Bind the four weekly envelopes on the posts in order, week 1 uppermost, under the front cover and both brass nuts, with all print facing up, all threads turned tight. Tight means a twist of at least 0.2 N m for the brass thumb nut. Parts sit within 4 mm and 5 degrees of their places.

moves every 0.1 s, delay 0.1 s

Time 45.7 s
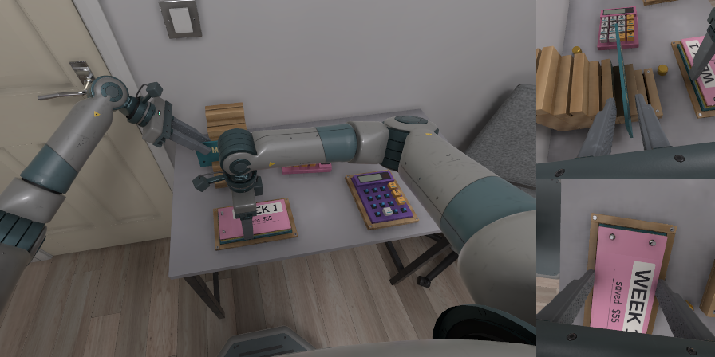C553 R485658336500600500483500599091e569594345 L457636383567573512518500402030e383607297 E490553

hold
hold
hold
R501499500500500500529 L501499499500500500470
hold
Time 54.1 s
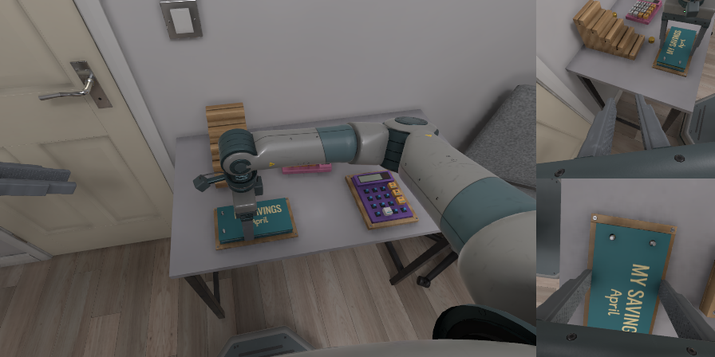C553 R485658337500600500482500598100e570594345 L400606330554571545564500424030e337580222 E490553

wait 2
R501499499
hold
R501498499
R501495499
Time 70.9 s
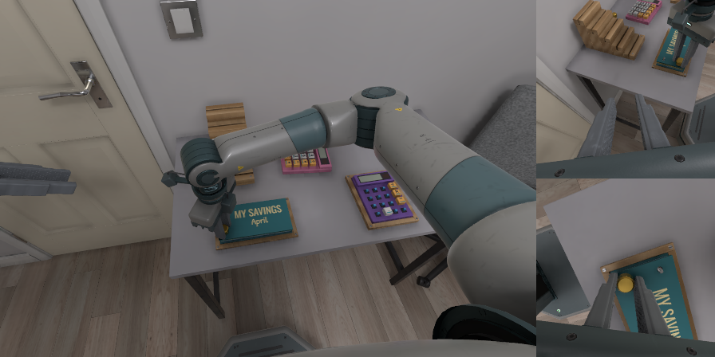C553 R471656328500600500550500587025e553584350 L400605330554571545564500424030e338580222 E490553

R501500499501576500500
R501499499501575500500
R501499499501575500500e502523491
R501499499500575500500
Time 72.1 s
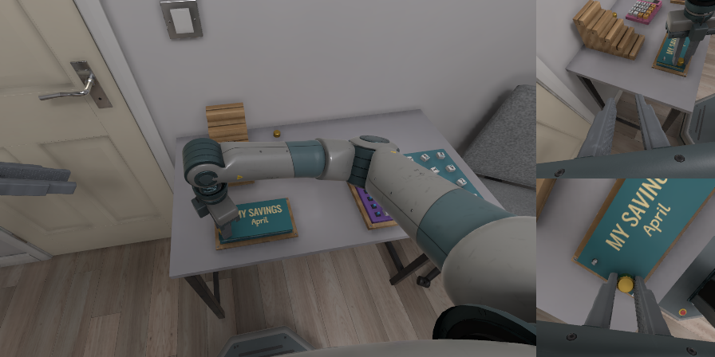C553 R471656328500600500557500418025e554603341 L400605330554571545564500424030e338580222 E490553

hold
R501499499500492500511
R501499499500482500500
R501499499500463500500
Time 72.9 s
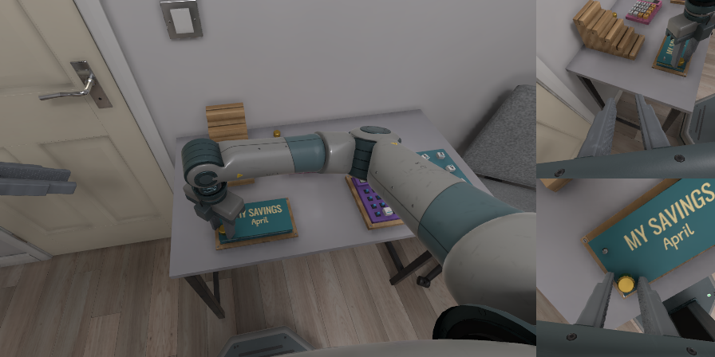C553 R471656328500600500594500466036e553596345 L400605330554571545564500424030e338580222 E490553

R501499499500425501500e499471512
R501499499500425500500
R501499500500425500500
R501499499500425500500
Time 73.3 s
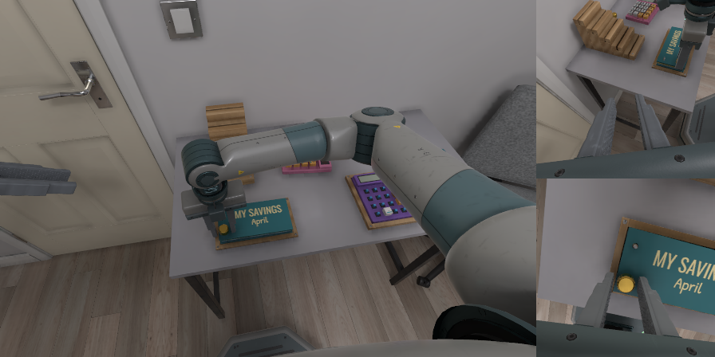C553 R471656328500600500589500546036e553587349 L400605330554571545564500424030e338580222 E490553

R501499499500424500500
R501499499499424500500
R501499499499424500500
R501499500500425500500
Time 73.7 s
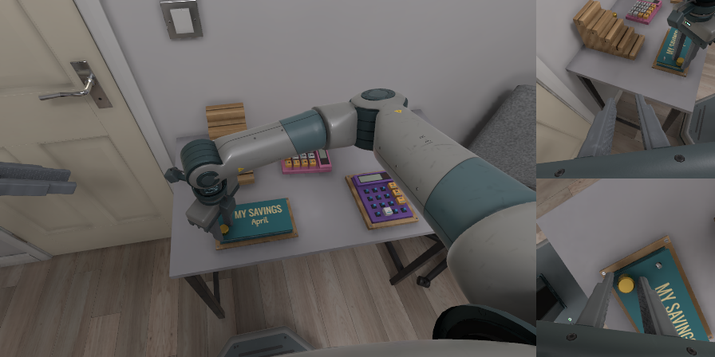C553 R471656327500600500535500594036e552581351 L400605330554571545564500424030e338580222 E490553

R501499499500425500500
R501499499500425501500
R502499499500425500500
R501499500500424500500
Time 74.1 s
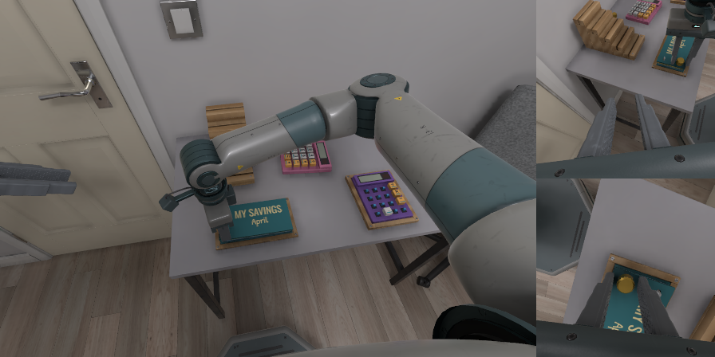C553 R471656327500600500445500584036e551573352 L400605330554571545564500424030e338580222 E490553

R501499500500424500500e494477504
R501499500500424500500
R501498499500425500500
R501499498499425500500
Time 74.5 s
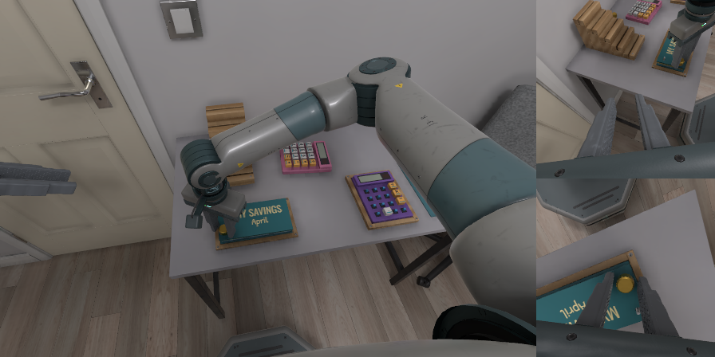C553 R471656328500600500401500515036e549566354 L400605330554571545564500424030e338580222 E490553

R501499499500425500500
R501499499500425500500
R501499500500425500500
R501499499500425500500
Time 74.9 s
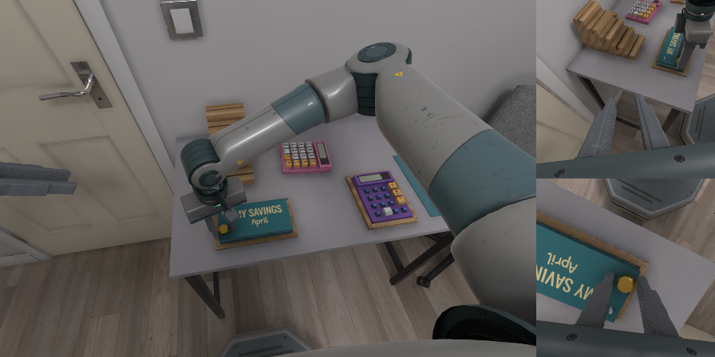C553 R471656328500600500422500438036e547561354 L400606330554571545564500424030e338580222 E490553

R501499500500429500500
R501499500500448500500
hold
R501499499
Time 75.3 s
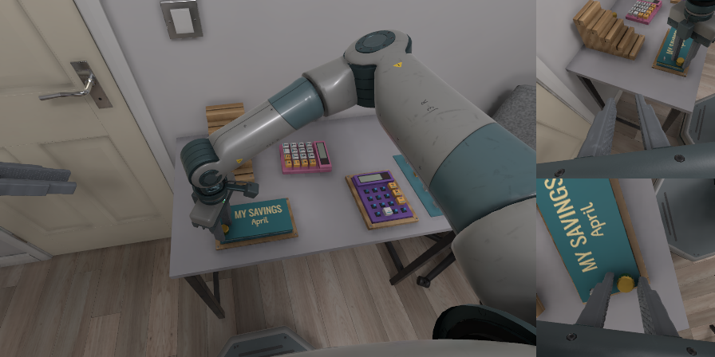C553 R471656328500600500482500402036e546558354 L400606330554571545564500424030e338580222 E490553

hold
hold
hold
R501499499500508500464
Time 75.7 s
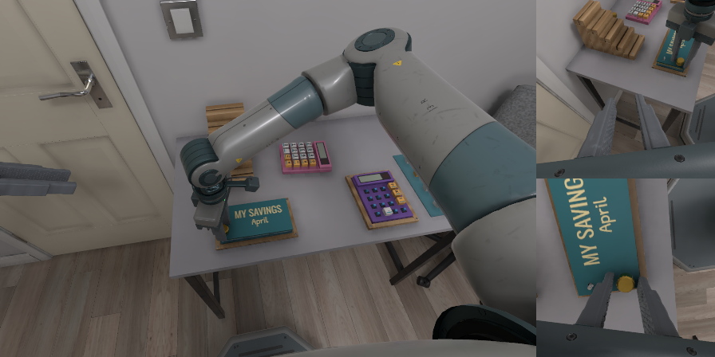C553 R471656328500600500487500401036e546558354 L400605330554571545564500424030e338580222 E490553

R501499499500518500500
R501499499500537500500
R501499499500554500500e501509499
R501499499500567500500
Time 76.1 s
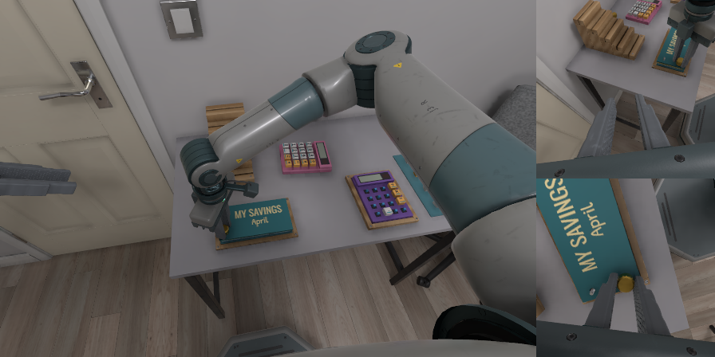C553 R471656328500600500464500407025e546559354 L400606330554571545564500424030e338580222 E490553

R501499499500573500500
R501499500500575500500
R501499500500576500500
R501499499500576500500
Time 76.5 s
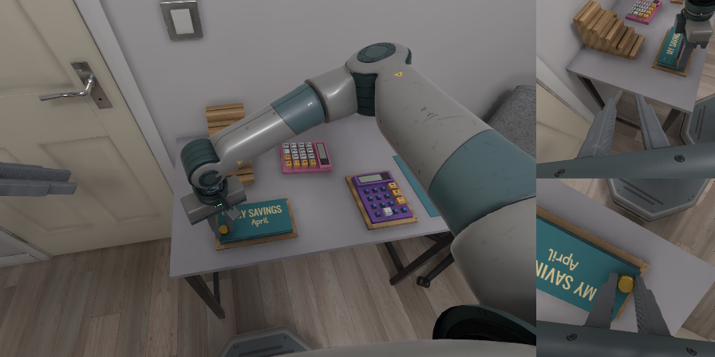C553 R471656328500600500408500460025e548563354 L400606330554571545564500424030e338580222 E490553

R501499499500576500500
R501499499500575500500
R501499499500575500500e503518497
R501499499500575500500
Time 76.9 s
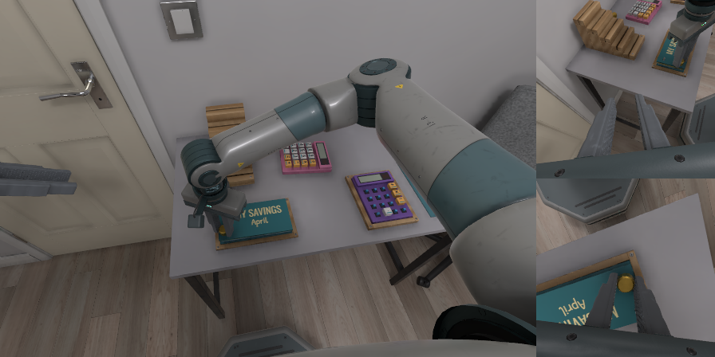C553 R471656328500600500409500541025e550569353 L400606330554571545564500424030e338580222 E490553

R501499499500576500500
R501499499500576500500
R501499499500576500500
R501499499500575500500
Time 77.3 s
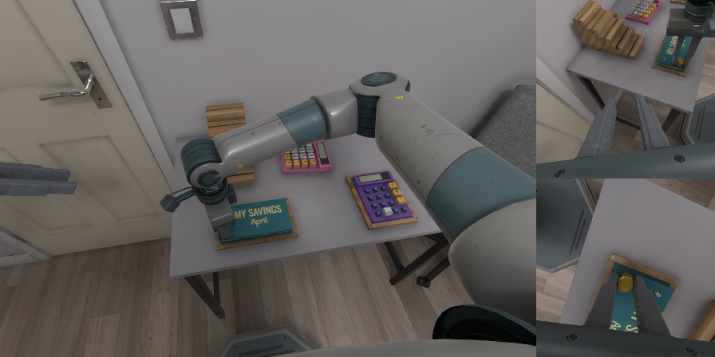C553 R471656328500600500480500598025e552577352 L400605330554571545564500424030e338580222 E490553

R501499499500575500500e503519495
R501499499500575500500
R501499499500576500500
R501499499500576500500
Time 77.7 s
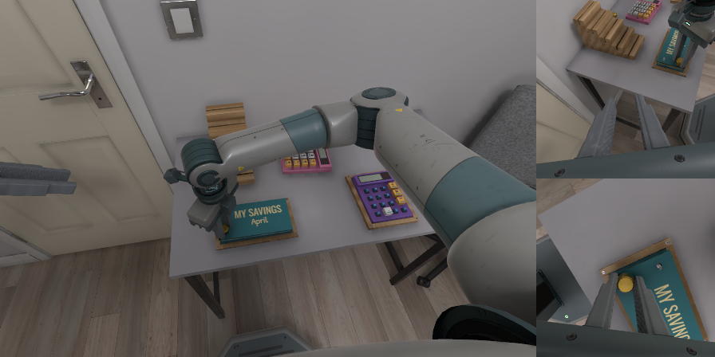C553 R471656327500600500558500581025e553583350 L400605330554571545564500424030e338580222 E490553

R501499499500576500500
R501499499500576500500
R501500499500575500500
R501499499500575500500
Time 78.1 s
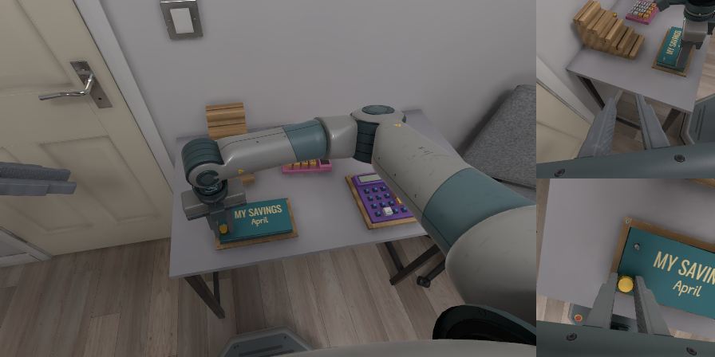C553 R471656328500600500599500511025e554592347 L400605330554571545564500424030e338580222 E490553

R501499499500575500500
R501499499500575500500
R501499499500571500500
R501499499500551500500
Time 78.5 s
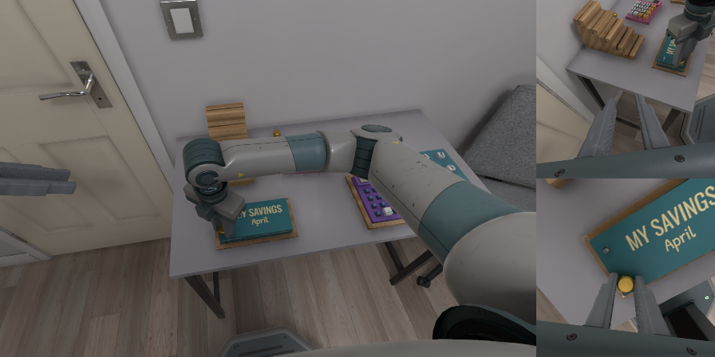C553 R471656328500600500576500435025e554601343 L400605330554571545564500424030e338580222 E490553

R501499499500529500500
hold
hold
hold
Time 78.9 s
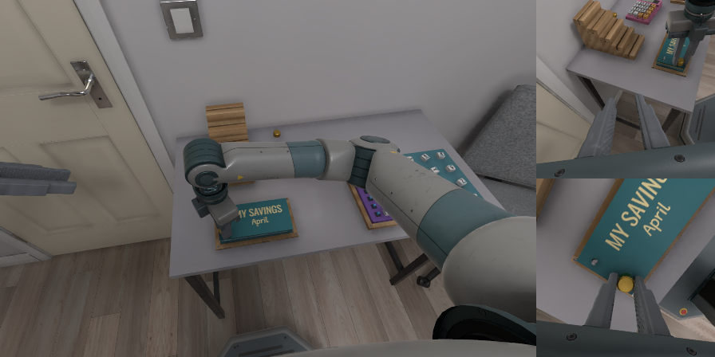C553 R471656328500600500557500418025e554603341 L400605330554571545564500424030e338580222 E490553

hold
R501499499500493500511
R501499499500482500500e499489506
R501499499500463500500
R501499500500445500500
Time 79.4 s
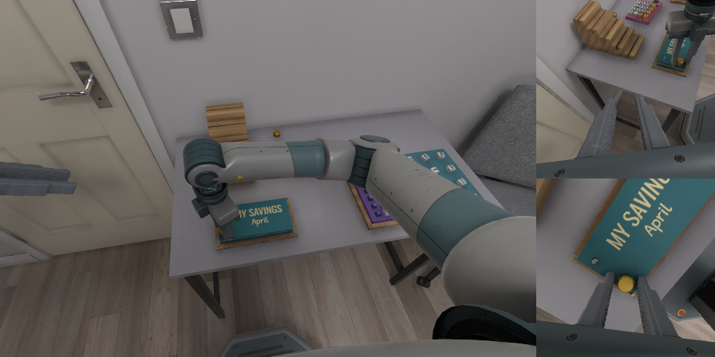C553 R471656327500600500562500422036e554603342 L400605330554571545564500424030e338580222 E490553

R501499500500433500500
R501499499500427500500
R501499499500425500500
R501499499500425501500
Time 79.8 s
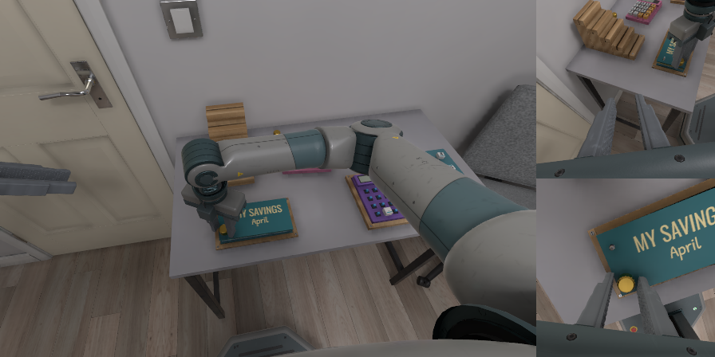C553 R471656328500600500599500486036e553593346 L400605330554571545564500424030e338580222 E490553

R501499500500425501500
R501499499500425501500
R501499499500425500500
R501499499500424500500e495474508
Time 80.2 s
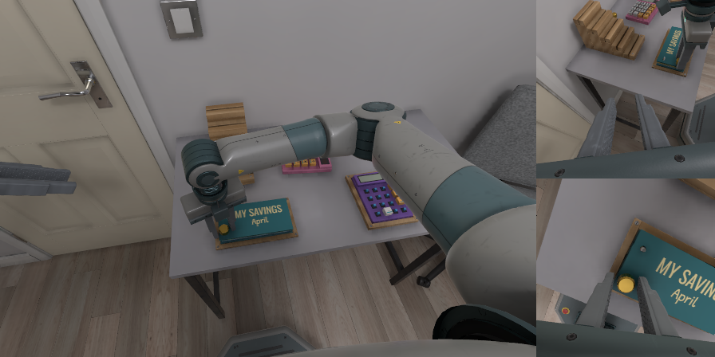C553 R471656328500600500577500564036e553585349 L400605330554571545564500424030e338580222 E490553

R501499499500424500500
R501499500499424500500
R501499500500425500500
R501499500500425500500
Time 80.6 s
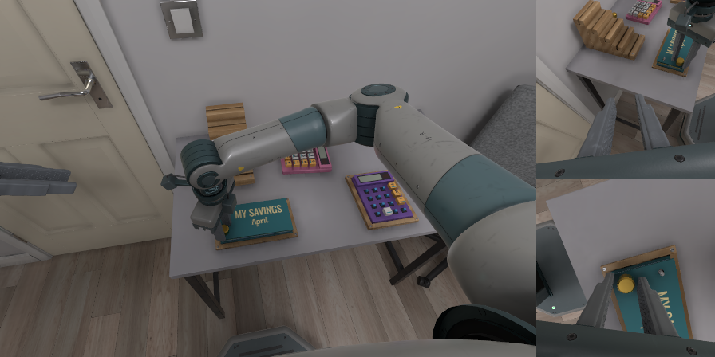C553 R471656328500600500504500600036e552577352 L400605330554571545564500424030e338580222 E490553

R501499499500425500500
R501499499500425500500
R502499499499425500500
R501499499499424500500
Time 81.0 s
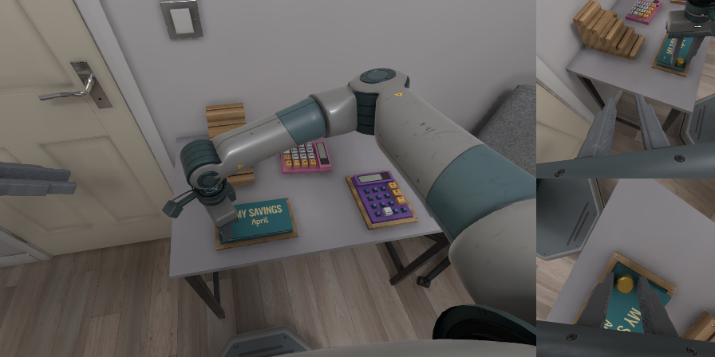C553 R471656327500600500437500578036e550573353 L400606330554571545564500424030e338580222 E490553

R501499500500424500500e493479503
R501499500500424500500
R501499499500425500500
R501499499500425500500
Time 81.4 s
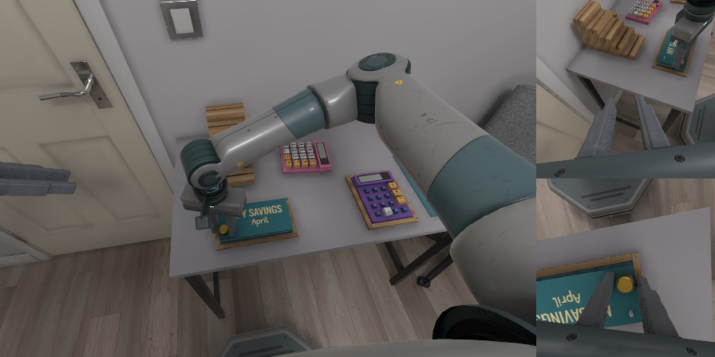C553 R471656328500600500400500495036e548565354 L400606330554571545564500424030e338580222 E490553

R501499499500425500500
R501499499500430500500
R501499499500449500500
R501499499500471500500
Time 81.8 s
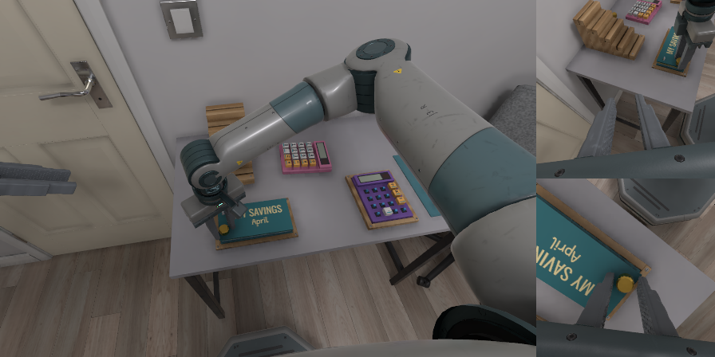C553 R471656327500600500434500425036e547560354 L400605330554571545564500424030e338580222 E490553

hold
hold
hold
hold
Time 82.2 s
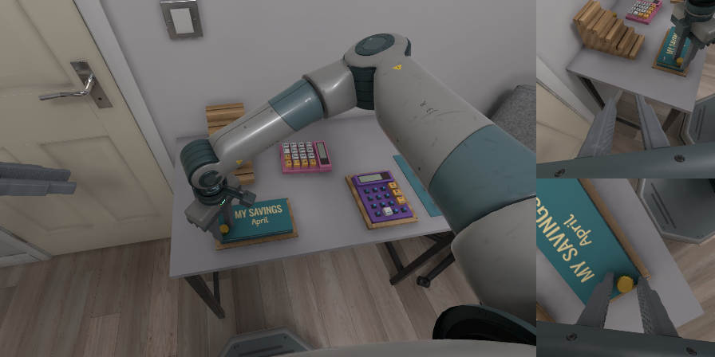C553 R471656327500600500448500415036e546560354 L400605330554571545564500424030e338580222 E490553

R501499500500508500464
R501499500500518500500
R501499500500537500500
R501499499500555500500e502511499
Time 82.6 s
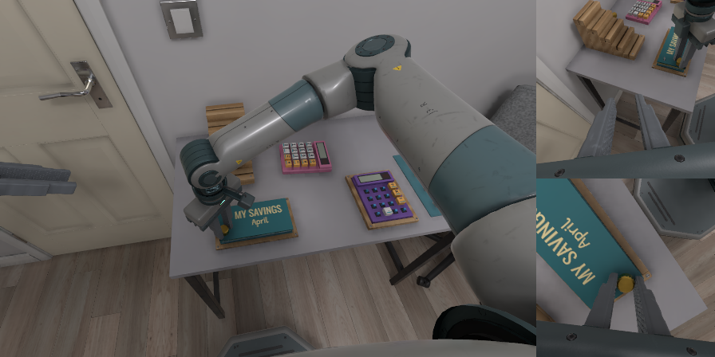C553 R471656328500600500439500421025e547560354 L400605330554571545564500424030e338580222 E490553

R501499499500568500500
R501499499500573500500
R501499499500575500500
R501499499500575500500
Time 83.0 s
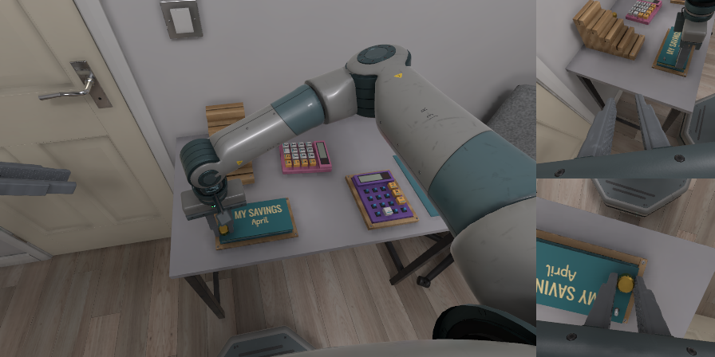C553 R471656328500600500400500491025e548565354 L400605330554571545564500424030e338580222 E490553

R501499499500575500500
R501499499500575500500
R501499499500576500500
R501499499500576500500e504516497
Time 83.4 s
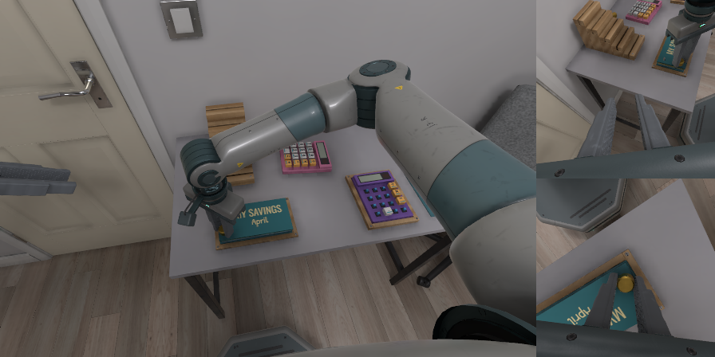C553 R471656328500600500426500567025e550572353 L400605330554571545564500424030e338580222 E490553

R501499499500576500500
R501499499500576500500
R501499499500575500500
R501499499500575500500
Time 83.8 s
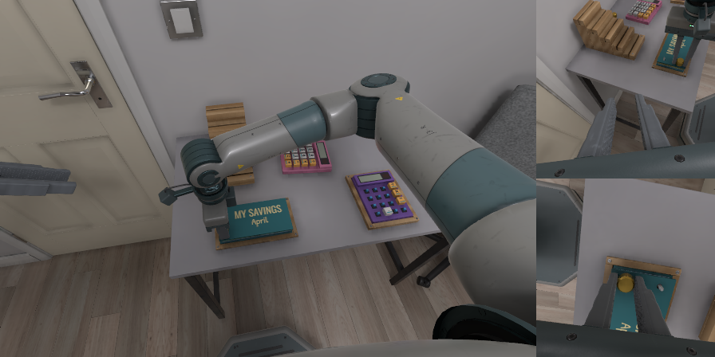C553 R471656328500600500500500600025e552577352 L400605330554571545564500424030e338580222 E490553

R501499499500575500500
R501499499501576500500
R501499499501576500500
R501499499500576500500
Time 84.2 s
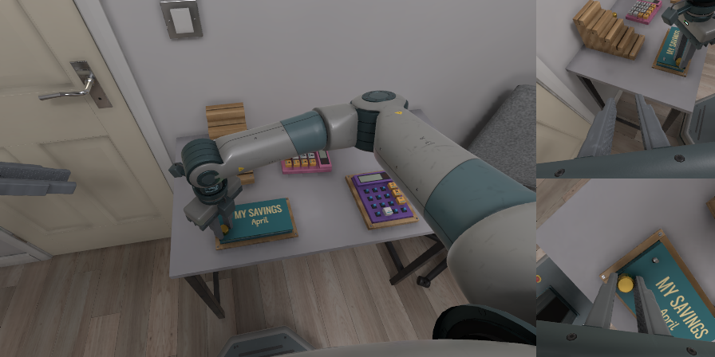C553 R471656327500600500567500574025e553583350 L400605330554571545564500424030e338580222 E490553

R501499499500576500500
R501499499500575500500
R501499499500575500500
R501499499500575500500
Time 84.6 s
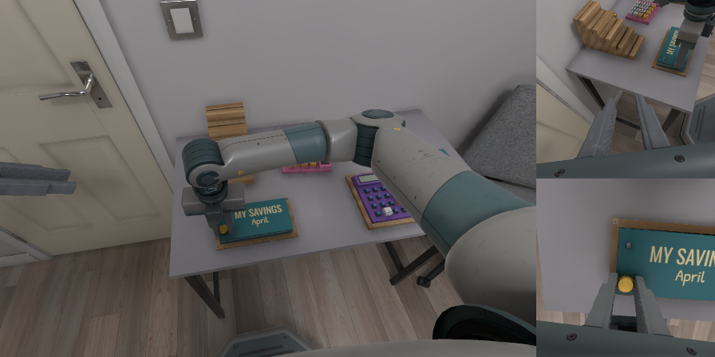C553 R471656327500600500600500490025e554594346 L400605330554571545564500424030e338580222 E490553

R501499499500575500500e499525488
R501499499500571500500
R501499499500551500500
R501499499500529500500
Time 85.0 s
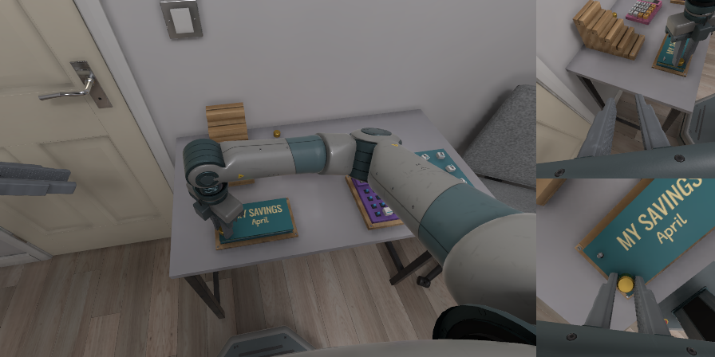C553 R471656327500600500565500424025e554601342 L400605330554571545564500424030e338580222 E490553

hold
hold
hold
hold
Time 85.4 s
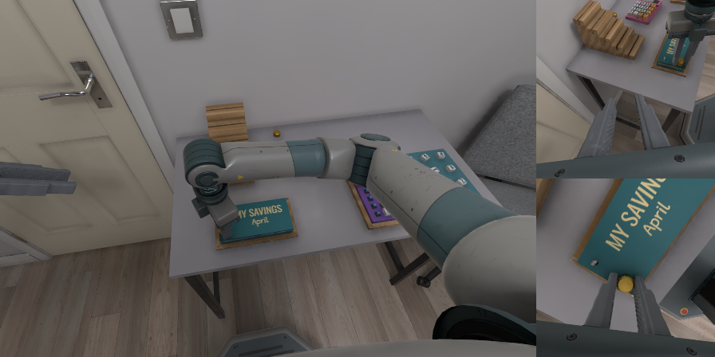C553 R471656328500600500557500418025e554602342 L400605330554571545564500424030e338580222 E490553

R501499499500492500511
R501499499500482500500
R501499500500463500500
R501499500500446500500
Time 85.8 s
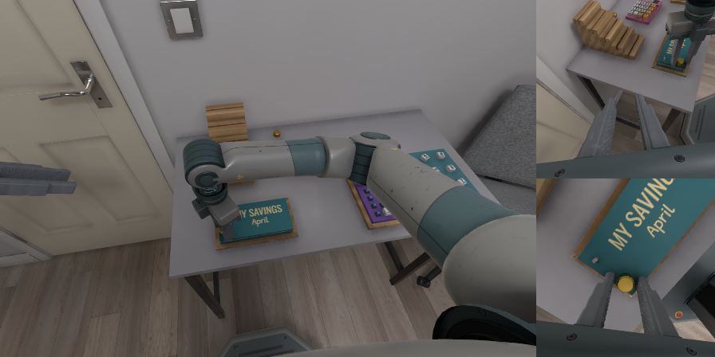C553 R471656327500600500570500428036e554601343 L400605330554571545564500424030e338580222 E490553

R501499500500433500500
R501499499500427500500
R501499499500425500500
R501499499500425501500
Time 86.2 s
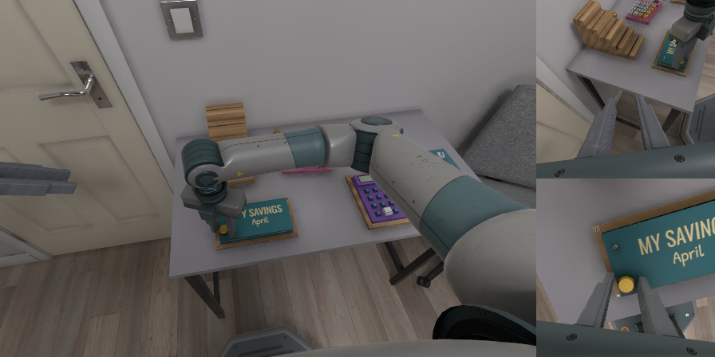C553 R471656328501600500600499496036e553593346 L400605330554571545564500424030e338580222 E490553

R501499499500425501500e499471511
R501499499500425501500
R501499499500424500500
R501499500500424500500
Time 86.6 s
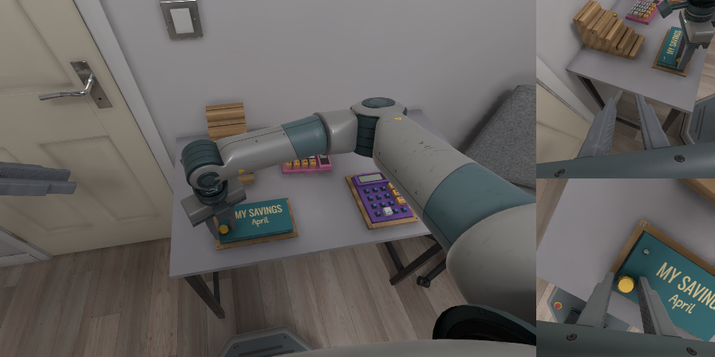C553 R471656327500600500570500571036e553584350 L400605330554571545564500424030e338580222 E490553

R501499500499424500500
R501499500499425500500
R501499499500425500500
R501499499500425500500
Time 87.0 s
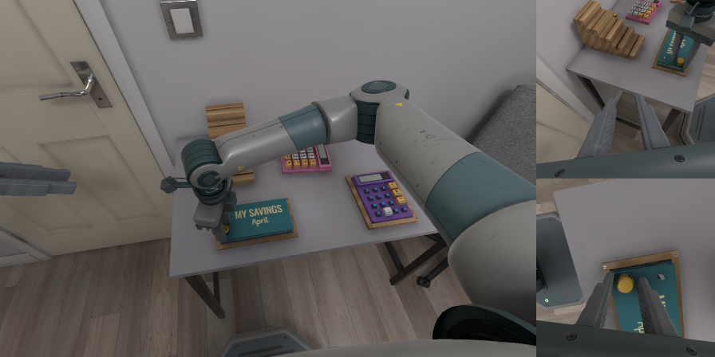C553 R471656328500600500505500600036e552579351 L400605330554571545564500424030e338580222 E490553

R501499499500424500500
R501498499500424500500
R501499499500425500500
R501499500500425500500
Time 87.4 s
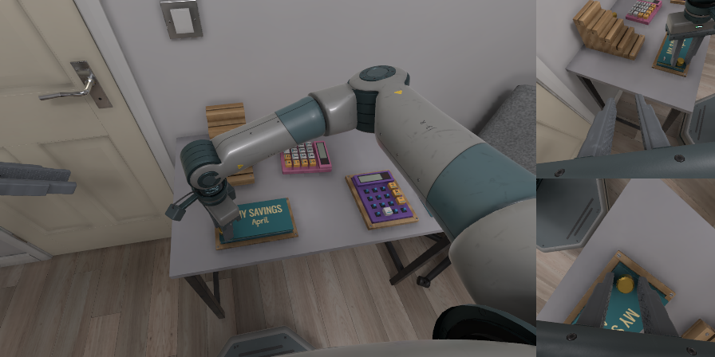C553 R471656328500600500422500563036e550571353 L400605330554571545564500424030e338580222 E490553

R501499499499425500500e494480503
R501499500500424500500
R501499499500424500500
R501499499500425500500
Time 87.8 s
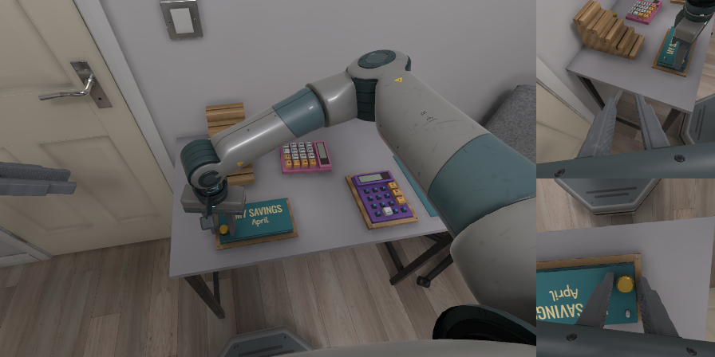C553 R471656328500600500401500484036e548565354 L400605330554571545564500424030e338580222 E490553

R501499499500426500500
R501499499500430500500
R501499499500449500500
R501499500500471500500
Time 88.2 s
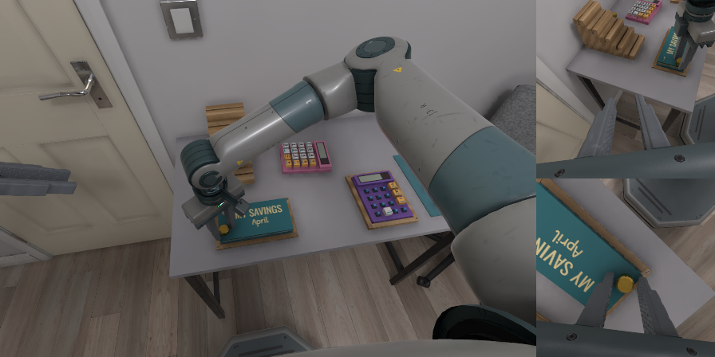C553 R471656327500600500439500420036e547560354 L400605330554571545564500424030e338580222 E490553

hold
hold
R501499499500499500500
hold
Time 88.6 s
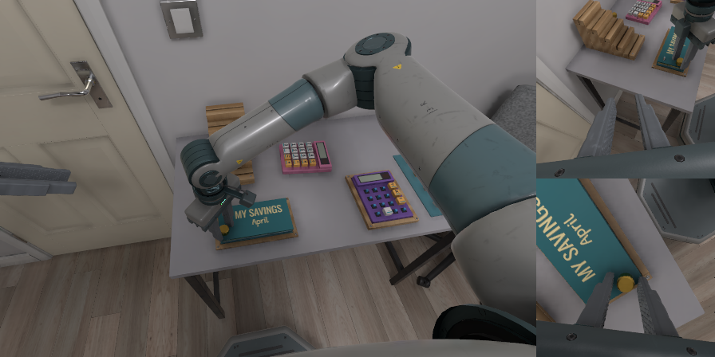C553 R471656328500600500448500415036e546560354 L400605330554571545564500424030e338580222 E490553

hold
R501499499500508500464
R501499499500518500500
R501499499500537500500
R501499499500555500500e502510499
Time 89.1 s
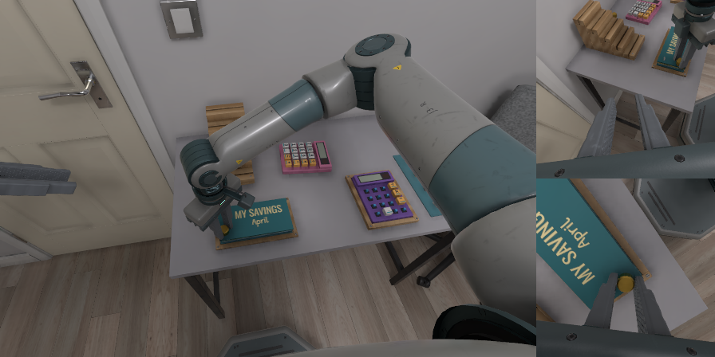C553 R471656328500600500435500424025e547561354 L400605330554571545564500424030e338580222 E490553

R501499499500567500500
R501499499500573500500
R501499499500575500500
R501499499500576500500
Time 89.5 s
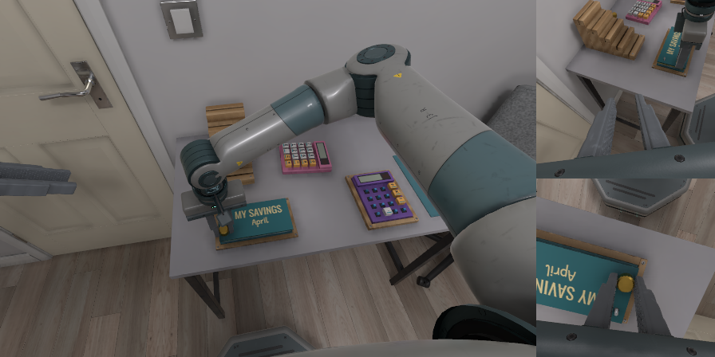C553 R471656327500600500400500490025e548565354 L400606330554571545564500424030e338580222 E490553

R501499499500576500500
R501499499500575500500
R501499499500575500500e504517497
R501499499500575500500
